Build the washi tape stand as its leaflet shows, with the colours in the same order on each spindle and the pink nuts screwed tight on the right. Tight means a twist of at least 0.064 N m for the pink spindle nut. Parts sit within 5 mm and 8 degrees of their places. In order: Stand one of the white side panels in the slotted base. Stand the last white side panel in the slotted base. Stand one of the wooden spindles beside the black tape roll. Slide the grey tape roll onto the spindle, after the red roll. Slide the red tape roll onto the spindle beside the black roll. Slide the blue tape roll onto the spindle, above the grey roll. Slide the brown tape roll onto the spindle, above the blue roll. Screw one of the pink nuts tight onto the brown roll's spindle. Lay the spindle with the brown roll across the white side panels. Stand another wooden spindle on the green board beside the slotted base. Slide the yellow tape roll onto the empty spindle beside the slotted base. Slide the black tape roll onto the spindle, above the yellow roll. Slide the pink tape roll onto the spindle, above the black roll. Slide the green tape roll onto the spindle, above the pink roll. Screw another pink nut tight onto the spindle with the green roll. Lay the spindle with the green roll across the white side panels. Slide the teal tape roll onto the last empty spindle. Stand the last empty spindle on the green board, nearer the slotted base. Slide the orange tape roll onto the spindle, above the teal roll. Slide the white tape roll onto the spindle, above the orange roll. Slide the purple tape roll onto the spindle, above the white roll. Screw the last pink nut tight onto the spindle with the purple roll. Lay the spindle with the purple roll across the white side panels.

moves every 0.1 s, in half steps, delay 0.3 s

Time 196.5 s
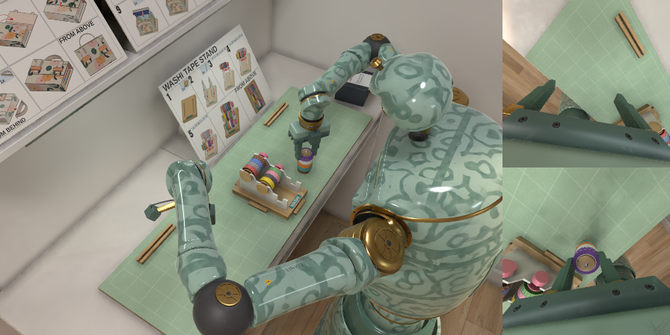C547 R543746489500600500593500537044e594686541 L470723396500600500495500600110e491664327

R502496498
R502476498
R501458504
R504462521500506498500
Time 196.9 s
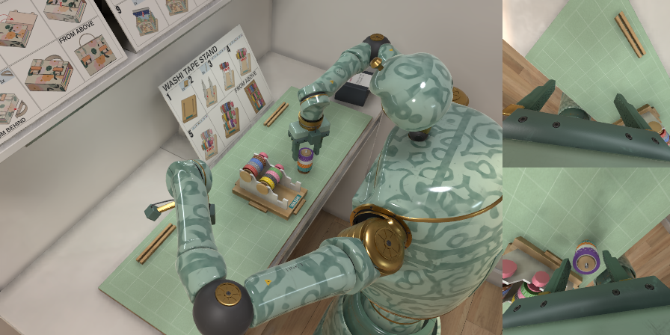C547 R543746489500600500593500537060e594686541 L470723396500600500495500600110e491664327

R509474544500516498500
R514486571500526500500
R516494594500532500500
R519500603500534500500
